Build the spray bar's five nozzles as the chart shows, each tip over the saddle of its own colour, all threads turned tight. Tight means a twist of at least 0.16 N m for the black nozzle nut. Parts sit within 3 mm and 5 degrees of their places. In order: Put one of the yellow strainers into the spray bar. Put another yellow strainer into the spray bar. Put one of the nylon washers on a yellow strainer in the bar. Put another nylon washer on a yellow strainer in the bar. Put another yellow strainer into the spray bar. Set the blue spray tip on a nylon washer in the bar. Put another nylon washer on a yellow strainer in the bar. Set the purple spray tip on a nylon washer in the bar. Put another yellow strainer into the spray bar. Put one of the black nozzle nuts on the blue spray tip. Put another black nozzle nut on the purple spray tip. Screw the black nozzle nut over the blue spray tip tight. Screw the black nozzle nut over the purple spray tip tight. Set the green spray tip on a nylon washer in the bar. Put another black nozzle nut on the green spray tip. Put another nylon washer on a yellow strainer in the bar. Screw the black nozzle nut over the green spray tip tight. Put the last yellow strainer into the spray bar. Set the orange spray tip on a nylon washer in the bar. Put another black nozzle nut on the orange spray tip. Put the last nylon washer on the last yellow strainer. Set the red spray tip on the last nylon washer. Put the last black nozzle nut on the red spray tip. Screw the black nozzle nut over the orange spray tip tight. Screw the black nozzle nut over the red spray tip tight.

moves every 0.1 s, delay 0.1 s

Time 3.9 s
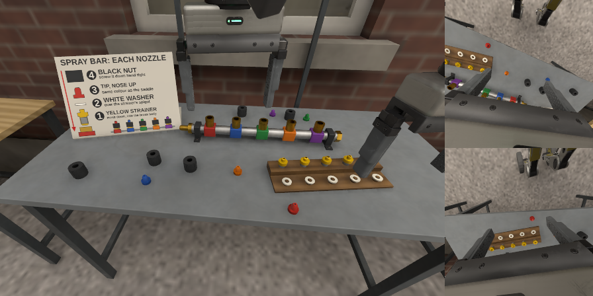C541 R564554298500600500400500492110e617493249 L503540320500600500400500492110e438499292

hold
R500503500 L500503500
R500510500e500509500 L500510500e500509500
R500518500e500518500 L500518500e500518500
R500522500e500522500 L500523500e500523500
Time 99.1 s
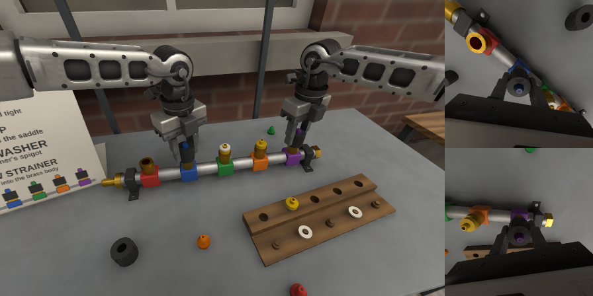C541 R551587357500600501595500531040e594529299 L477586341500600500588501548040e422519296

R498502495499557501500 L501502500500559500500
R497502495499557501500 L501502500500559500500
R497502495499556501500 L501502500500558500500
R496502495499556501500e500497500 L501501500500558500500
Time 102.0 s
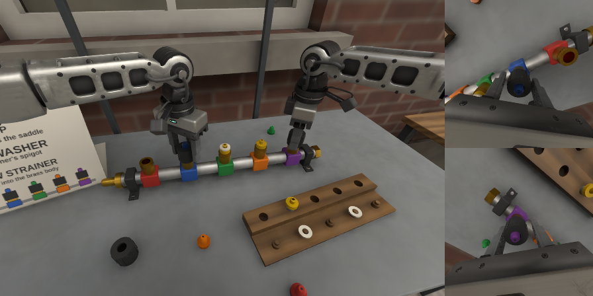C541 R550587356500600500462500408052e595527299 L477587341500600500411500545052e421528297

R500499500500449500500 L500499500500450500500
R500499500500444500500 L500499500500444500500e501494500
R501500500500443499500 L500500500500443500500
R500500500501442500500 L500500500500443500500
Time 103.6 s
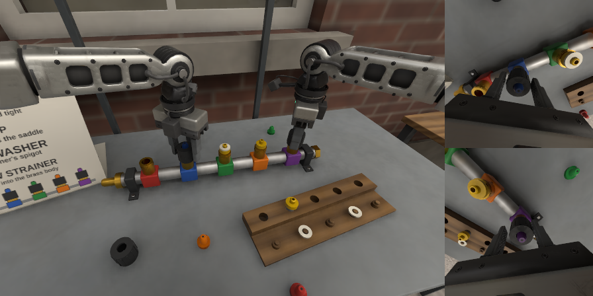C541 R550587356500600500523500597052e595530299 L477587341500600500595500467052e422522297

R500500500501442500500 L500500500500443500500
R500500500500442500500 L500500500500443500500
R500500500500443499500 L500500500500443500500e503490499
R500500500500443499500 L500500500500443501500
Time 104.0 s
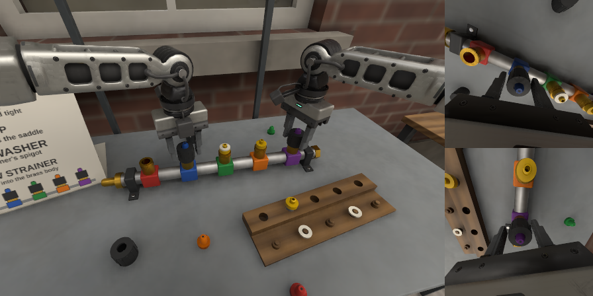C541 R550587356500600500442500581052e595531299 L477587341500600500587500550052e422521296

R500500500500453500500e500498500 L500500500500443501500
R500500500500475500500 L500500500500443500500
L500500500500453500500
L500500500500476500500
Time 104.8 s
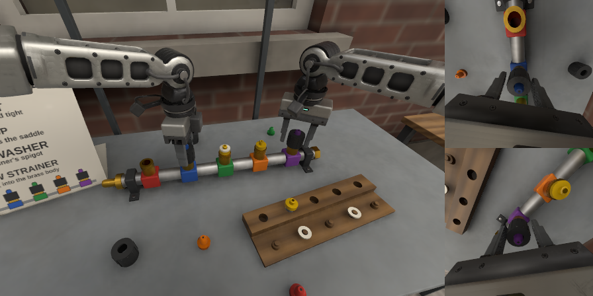C541 R550588356500600500408500540049e595531299 L477588341500600500510500600049e424517296

hold
hold
R499500501500503501494 L500500500500503500494
R499500501500522501500 L500500500500521500500
R499500501500544501500 L500500500500543500500
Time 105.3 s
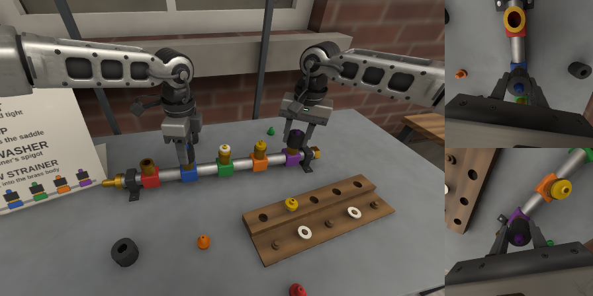C541 R550588356500600500409500541040e595531299 L477588341500600500511500599040e424517296

R499500501500555501500 L500500500500555500500
R500500500500557501500 L500500500500557500500
R500500499500557501500 L500500500500557500500
R501500499500558500500e501497499 L500500500500558500500
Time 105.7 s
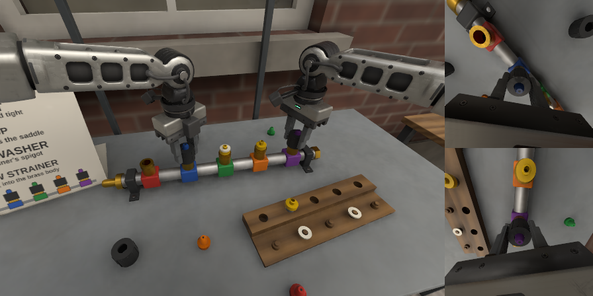C541 R550588356500600500460500592040e595532299 L477588341500600500574501567040e423519296

R501500498500558500500 L500500500500558500500
R501500497500558500500 L500500500500557500500
R501500496500558500500 L500500500500557500500
R501500495500557500500 L501500500500558500500
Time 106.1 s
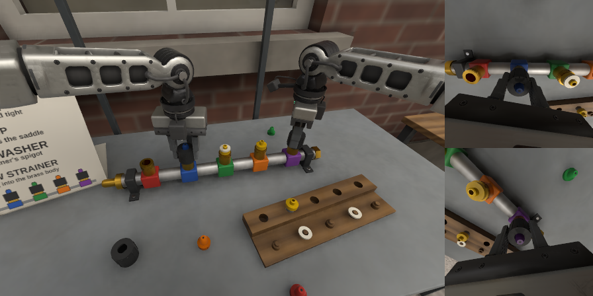C541 R550588357500600500553500585040e594531299 L477588341500600500597500478040e421522296

R500500494500557500500e503495497 L501500500499558500500
R500500493499557500500e502496498 L501500500499558500500e502504501
R499500493499557500500e502500499 L501500500500558500500
R498500492498557500500e501497499 L501500500500557499500
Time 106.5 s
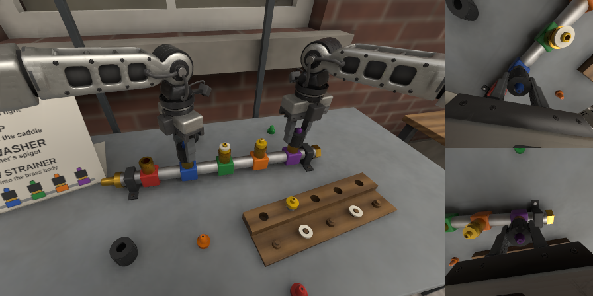C541 R550586357500600501596500527040e594529299 L477586341499600499556500417040e421523296

R497500492498558501500 L502500500500557499500
R496500492498557501500 L502500500500558499500
R496500493499557501500 L502500499500558499500
R495500493499557502500 L502500499500558499500
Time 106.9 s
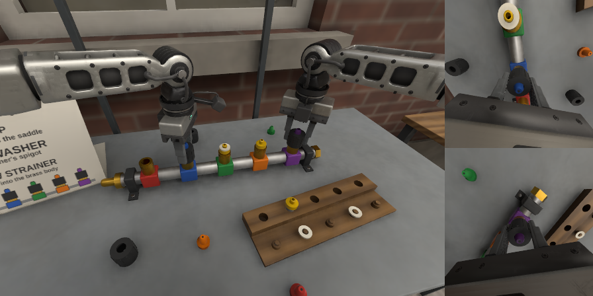C541 R551587357501600501576500436040e594528299 L477587341499600500464500407040e421526296

R494500494499557502500 L502500499499558499500
R494500494499556502500 L502500499499558500500
R493500495500556502500 L501500499499557500500
R493500496500554502500 L501500499499557500500
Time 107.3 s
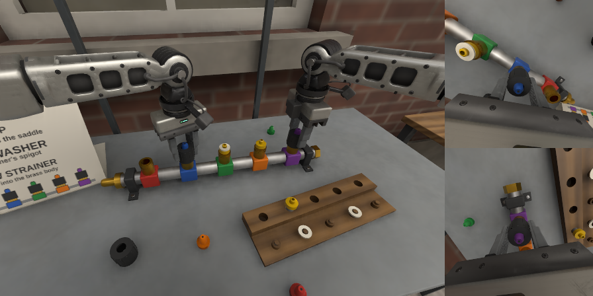C541 R552587356501600500501500400040e595528299 L477587341500600500406500466040e420527297

R493500497500535502500 L501500499499558500500e501500500
R493500498500513501500 L501500499499556500500
L501500499500536500500
L501500499500514500500
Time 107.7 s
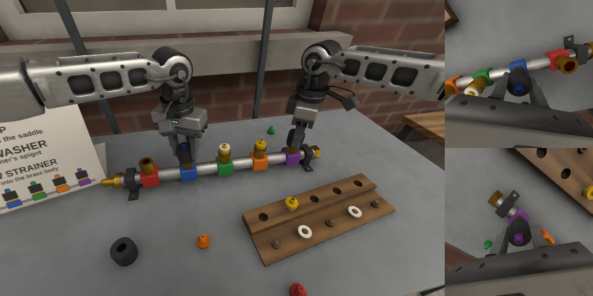C541 R551587356501600500459500409040e595528299 L477587341500600500407500538040e420528297

hold
hold
R499500500500500500500
hold
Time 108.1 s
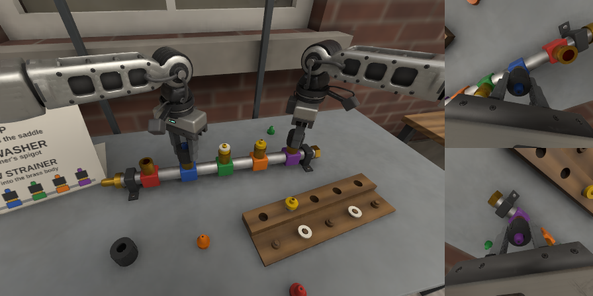C541 R551587356501600500459500409040e595528299 L477587341500600500413500549040e420528297

hold
R499500500
R500500500500500500500 L500500499
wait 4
R500500500500500500512 L500500499500500500512
hold
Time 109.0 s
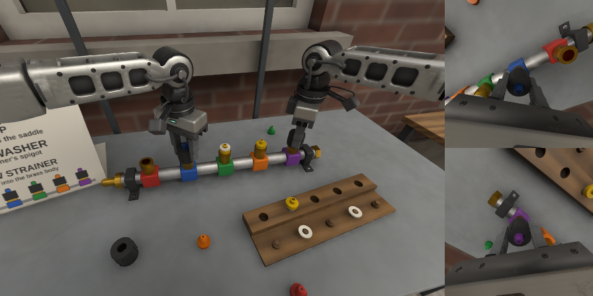C541 R552587356501600500458500409041e595528299 L477587341500600500413500549041e421528297

hold
hold
R498500500500487501500 L500500500500488500500
R495500499500466501500 L500500500500468500500
R495500498500451501500 L500500500500452500500
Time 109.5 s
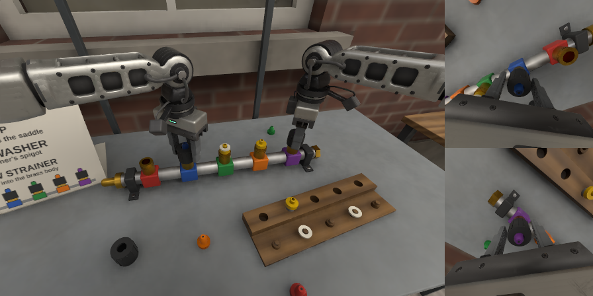C541 R551587356500600500472500404052e595529299 L477587341500600500407500537052e421528297

R497500499500445500500 L500500500500446500500
R499500500500443500500 L500500500500444500500
R500500500500442500500 L500500500500443500500
R500500500501442500500 L500500500500443500500
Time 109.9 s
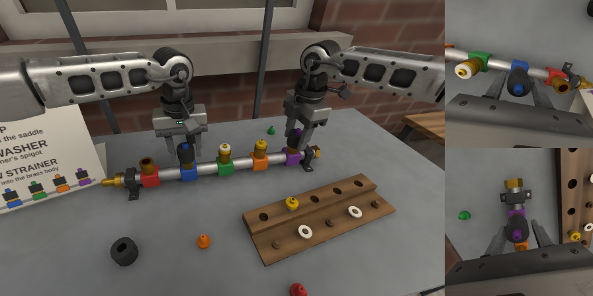C541 R550587356500600500541500409052e595529299 L477587341500600500405500469052e421527297

R500500500501443500500 L500500500500443500500e503494501
R500500500500443500500 L500500500500443500500
R501500500500443500500 L501500500500443500500
R500500500500442500500e500499500 L500500500500443500500
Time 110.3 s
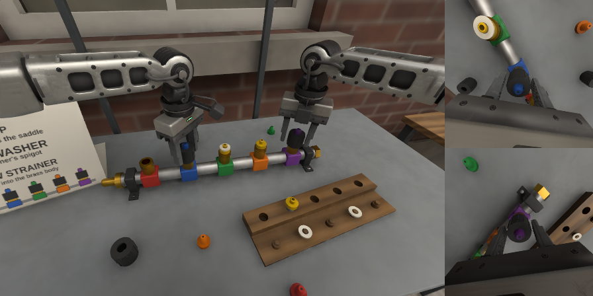C541 R550587356500600500596500471052e595530299 L477587341500600500460500408052e421526297

R500500500500442500500 L500500500500442500500
R500500500500443500500 L500500500501442500500
R500501500501443500500 L500500500500443500500
R500500500501442500500 L500500500500443500500
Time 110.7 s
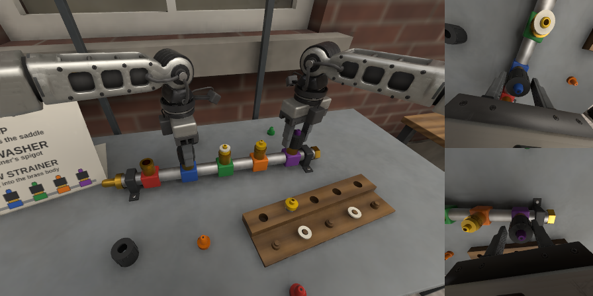C541 R550588356500600500578500562052e595531299 L478588341500600500553500415052e421525297

R500500500500442500500 L500500500500443500500
R500500500500443500500 L500500500500443500500
R500500500500443500500e500497499 L500500500500443500500
R500500500500442500500 L500500500500443501500e503492499
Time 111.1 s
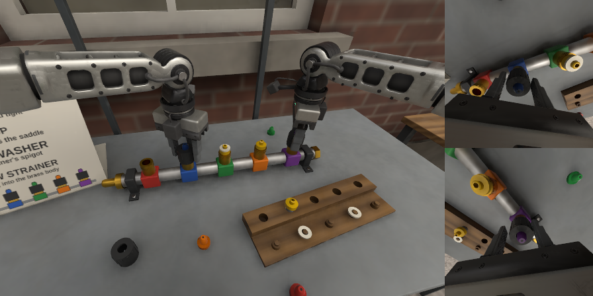C541 R550588356500600500515500599052e595532299 L477588341500600500596500473052e421524297

R500499501500442500500 L500500500500443501500
R500499500501442500500 L500498501501443500500
R500501499500443500500 L500501500500443500500
R500500500500452500500 L500500500500443500500
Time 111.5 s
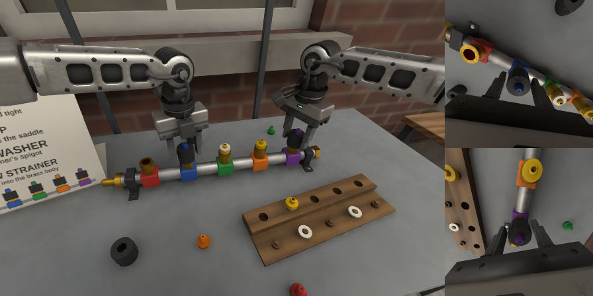C541 R550587356500600500427499568052e595530299 L477587341500600500578500563052e422520296

R500500500500473500500 L500500500500443500500
L500500500500452500500
L500500500500473500500
hold
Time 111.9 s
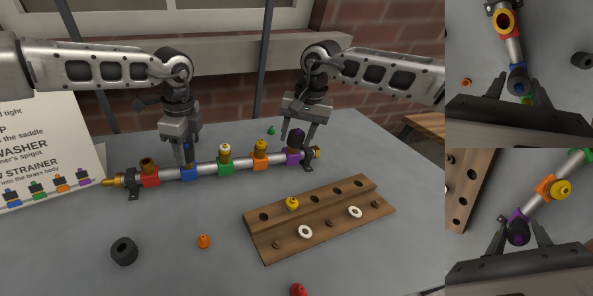C541 R550587356500600500408500540052e595531299 L477587341500600500515500599052e423518296

hold
R500500500500500500483 L500500500500500500483
hold
R499500501
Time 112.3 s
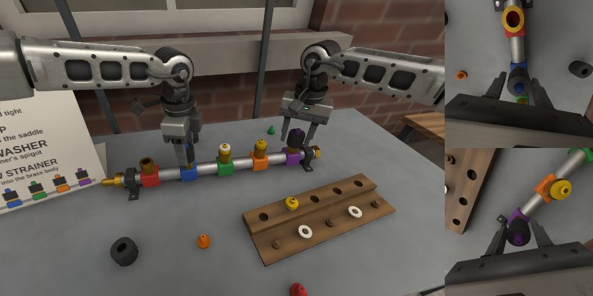C541 R550587356500600500408500540040e595531299 L477587341500600500512500599043e423518296

hold
R499500501500502500494 L500500500500502500500
R499500501500519500500 L500500500500520500494
R499500501500542500500 L500500500500542500500
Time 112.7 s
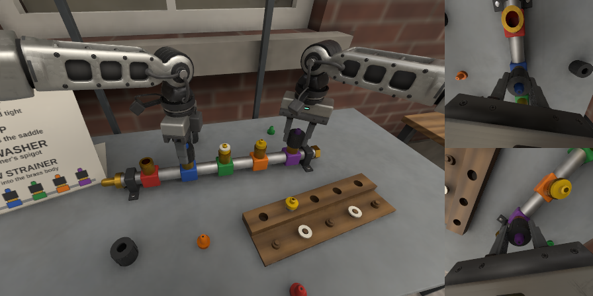C541 R550587356500600500410500544040e595531299 L477587341500600500516500599040e423518296

R499500501500555500500 L500500500500554500500
R500500500500557500500 L500500500500557500500e499502500
R501500499500557500500 L500500500500557500500
R501500499499558500500 L500500500500557500500
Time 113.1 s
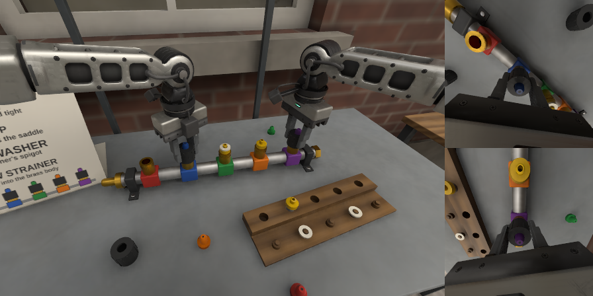C541 R550587356500600501467499595040e595531299 L478587341500600500581500558040e422520296

R501500498499558500500 L500500501500557500500
R501500497499558500500 L500500501500558500500
R501500496499558500500 L500500501500558500500
R501500495499558500500e502495498 L501500501500557500500
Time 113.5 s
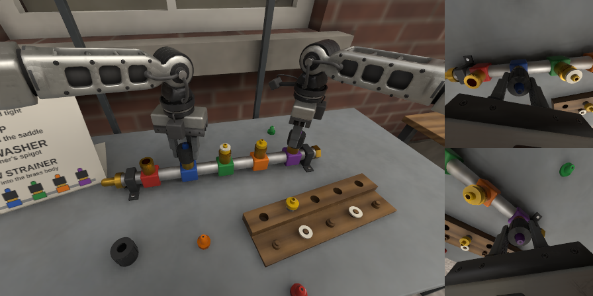C541 R550587357500600501551499586040e594531299 L477587341500600500597500477040e422522296

R500500494499557501500 L501500501500557500500
R500500494499557501500 L501500501500557500500
R499500493499557501500 L501500501500557500500
R498500493498558501500 L502500500500558500500e502501501
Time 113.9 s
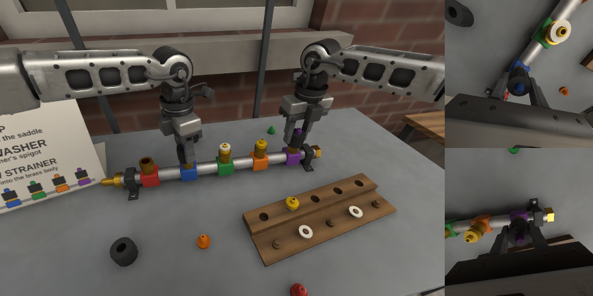C541 R551587357500600502598499518040e594529299 L477587341499600500547500412040e421524296

R498500493498557501500 L502500500500558499500
R497500493498557501500 L502500500500558499500
R496500493499557502500 L502500500500557500500
R495500493499557502500 L502500499500557499500
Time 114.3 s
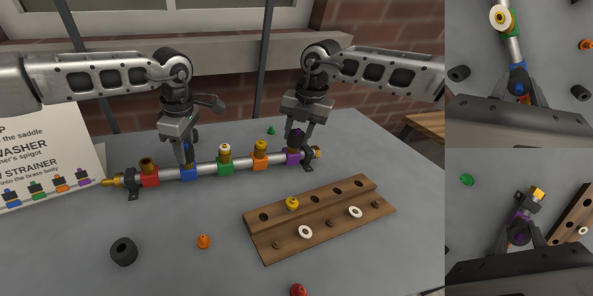C541 R551587357501600501578500437040e594529299 L477587341499600500464500407040e421526296

R494500494499557502500 L502500499499558499500
R494500494500557502500 L502500499499558500500
R493500495500557502500 L502500499499558500500
R493500496500555502500e500497500 L502500499499558500500
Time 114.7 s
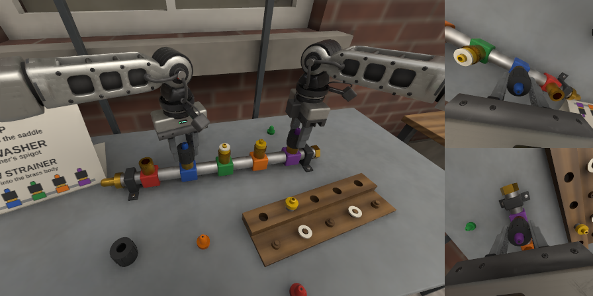C541 R552587356502600500503500400040e595529299 L477587341500600500406500466040e420527297

R493500497501537502500e500496500 L501500499499557500500
R493500498501515501500 L501500499499556500500
L501500499499539500500
L501500499500516500500
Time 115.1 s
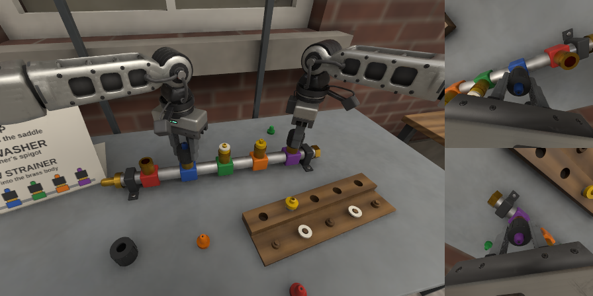C541 R551587356501600500459500409040e594528299 L477587342500600500411500545040e420529297

hold
hold
R499500500500500500500
hold
hold
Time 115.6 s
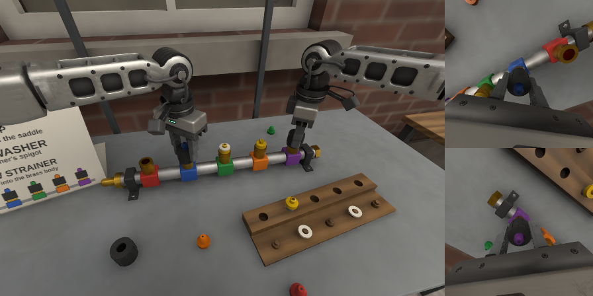C541 R552587356501600499458500409040e595528299 L477587342500600500414500551040e420529297

R499500500
R500500500500500500500
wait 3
R500500500500500500512 L500500499500500500512
hold
hold
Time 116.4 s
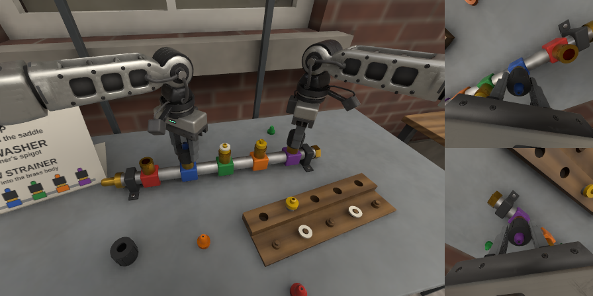C541 R552587356501600499458500409052e595528299 L477587341500600500414500551052e420529297

hold
R500500500500497500500 L500500500500497500500
R497500500501478501500 L500500500500480500500
R494500499501458501500 L500500500500461500500
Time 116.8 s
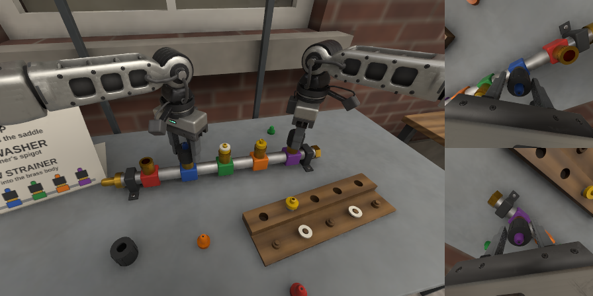C541 R552587356501600500463500407052e595528299 L477587341500600500411500546052e420529297

R495500499500448501500 L500500500500449500500
R498500499500445500500 L500500500500445500500
R500501500500444500500 L500500500500443500500
R500500500500443500500 L500500500500443500500
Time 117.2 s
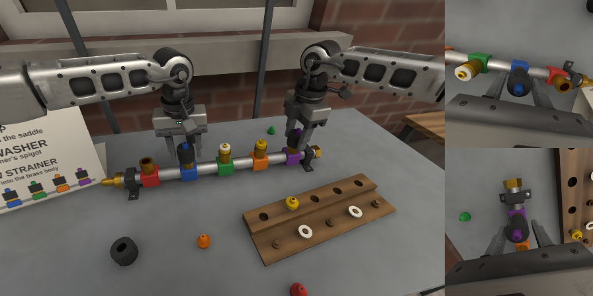C541 R550587356500600500548500412052e595530299 L477587341500600500407500463052e421529297

R500500500500443500500 L500500500500443500500
R500500500501443500500 L500500500500443500500e501495500
R500500500501443500500 L500499500500443500500
R500500500500442500500 L500499500500443500500
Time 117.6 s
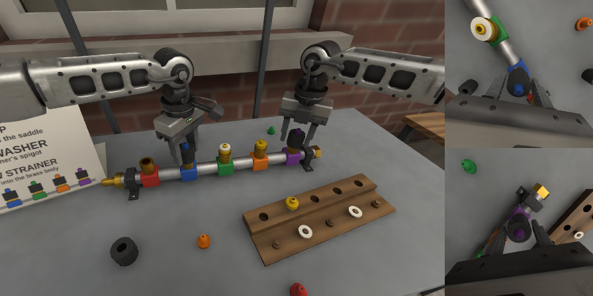C541 R550587356500600500595501468052e595530299 L477587341500600500457500410052e421528297

R500500500500442499500e499497500 L500501500500442500500
R500500500500443500500 L500500500500442500500
R500499500500443500500 L500499500500443500500e500493499
R500500500500443500500 L500499500501443500500
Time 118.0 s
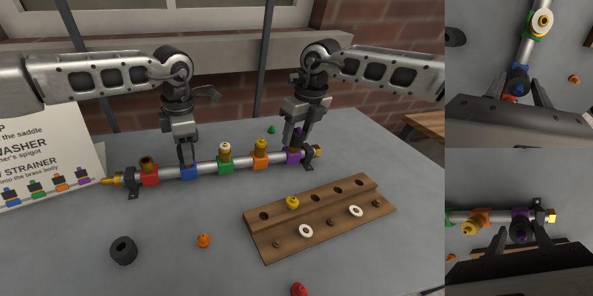C541 R550586356500600500587500550052e595529299 L477586341500600499540500408052e421526297

R500501500500443500500 L500501500501443500500
R500501500500443500500 L500501500500443500500
R500500500500443500500 L500500500500443500500
R500500500500443500500 L500500500500443500500
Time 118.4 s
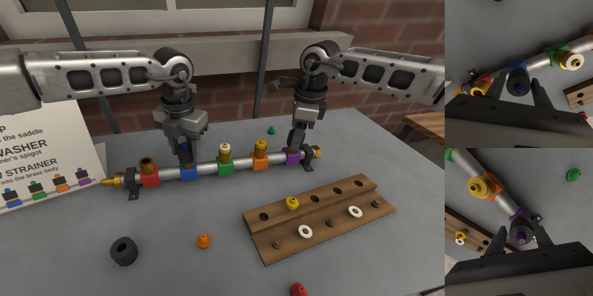C541 R550587356500600500519500598052e595530299 L477587341500600500595500469052e421525297

R500500500500443500500 L500500500500443500500
R500500500500443500500 L500500500500443500500
R500500500500443500500 L500500500500443500500
R500499500500443500500 L500500500500443500500
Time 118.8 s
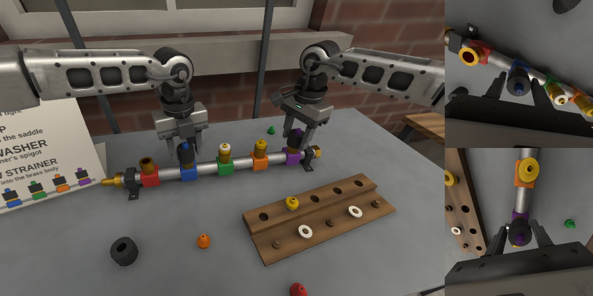C541 R550587356500600500439500579052e595531299 L477587341500600500586500551052e421523297

R500499500500443500500 L500500500500443500500
R500500500500443500500e501498499 L500500500500443500500e502492499
R500501500500459500500 L500500500500460500500
R500500500500483500500 L500499500500483500500
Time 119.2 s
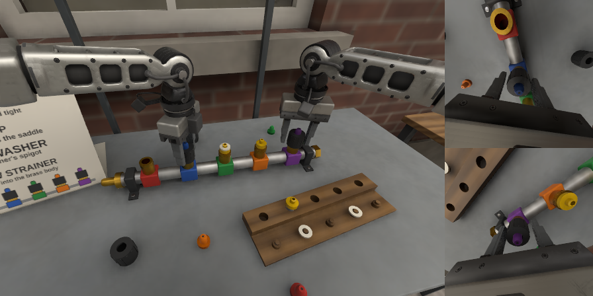C541 R550587356500600500400500509052e595531299 L477587341500600500521500598052e422521297

L500500500500496500500
R500500500500500500500 L500500500
hold
R500500500500500500483 L500500500500501500483
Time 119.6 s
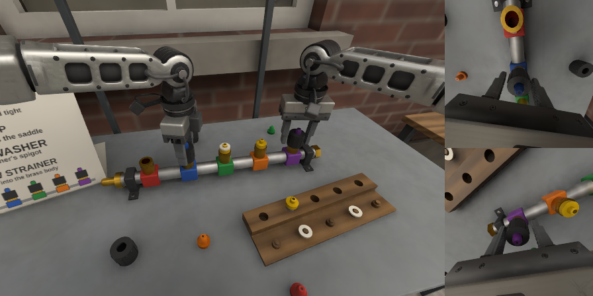C541 R550587356500600500400500502052e595531299 L477587341500600500513500599052e422520296

hold
hold
hold
L500500500500500500494
R497500500500517501494 L500500500500516500500
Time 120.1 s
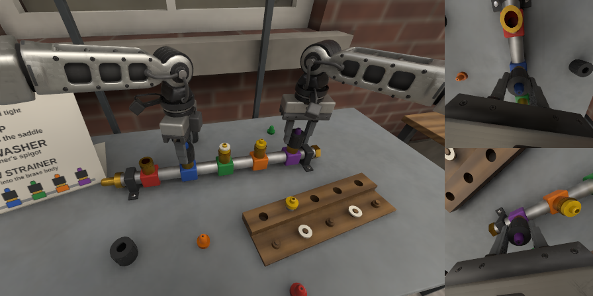C541 R551587356500600500400500502040e595531299 L477587341500600500514500599040e422520296

R497500500500541501500 L500500500500538500500
R498500500500556501500 L500500500500551500500
R498500500500559501500 L500500500500554500500
R499500500500559500500 L500500500500555500500
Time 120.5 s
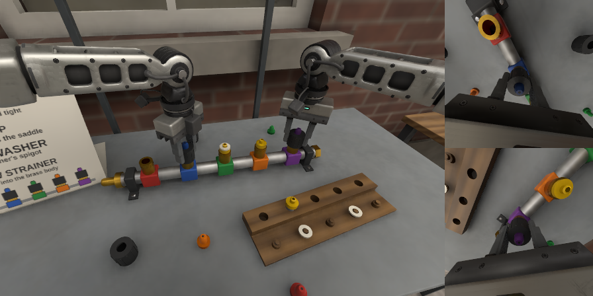C541 R550587356500600500413500550040e595531299 L477587341500600500557500582040e422522296

R499500499500559500500 L500500500500555500500
R499500499500560500500e501497499 L500500500500555500500
R500500498500560500500 L500500500500554500500
R500500498500559500500 L500500500500554500500
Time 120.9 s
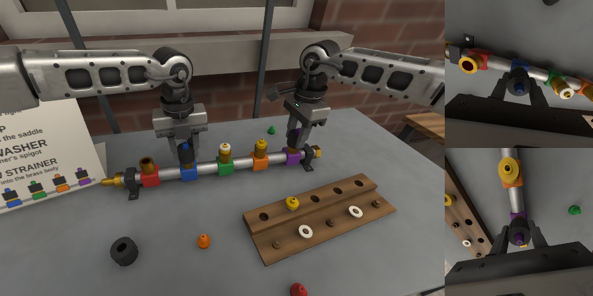C541 R550588356500600500484500599040e594532299 L477588341500600500599500515040e421524296

R500500497500559500500 L501500500500555500500
R500500496500559500500 L501500500500555500500
R500500496500559500500e502495498 L501500500500555500500
R499500495500559500500e502495498 L501500500500555500500
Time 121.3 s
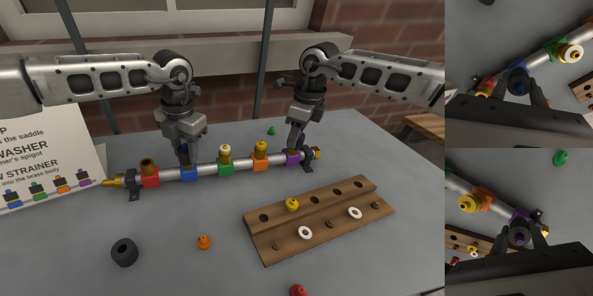C541 R550588357500600500566500576040e594532299 L477588341500600500579500439040e421526296

R499500495500560500500 L501500500500555500500
R498500494499559500500 L501500500500555500500e502500501
R498500494499559500500 L502500500500555500500
R497500494499559501500 L502500500500555500500
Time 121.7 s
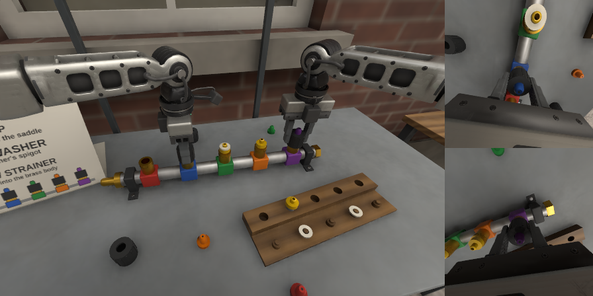C541 R551587357500600501600500497040e595529299 L477587341500600499510499400040e421527297

R497500494499559501500 L502500500500555500500
R496500494499559501500 L502500499500555500500
R496500495499559501500 L502500499500555499500
R496500496499559501500 L502500499500555499500
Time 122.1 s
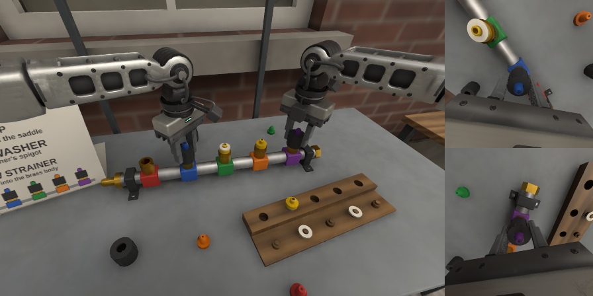C541 R551587357501600501561500421040e595529299 L477587341499600500434499424040e421528297

R499500498500560501504 L501500499500555500500
R502500498500544501500 L501500499500557500504
R502500497500520500500 L500500499500556500500
L500500500500541500500
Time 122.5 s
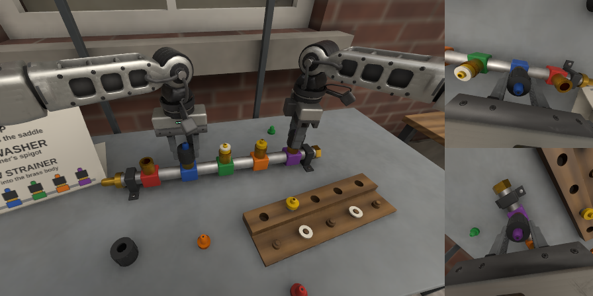C541 R550587356500600500489500401040e594529299 L477587341500600500400500494041e420529297

L500500500500520500500
hold
hold
hold
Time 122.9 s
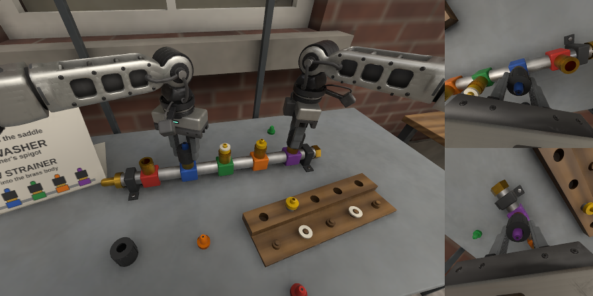C541 R549587356500600501486501401040e594529299 L477587341500600500404500530040e421530297

L500500499500501500504
hold
hold
R500499499500500500500
hold
hold
hold
R500500500
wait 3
